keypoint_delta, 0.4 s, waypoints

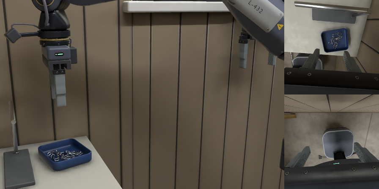R 351 167 991, 0 100 0, 88 0 47, 110. L -192 204 728, 0 100 0, -39 0 92, 60. Camera 368, 0 26 97, 100 0 0

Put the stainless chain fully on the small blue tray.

done
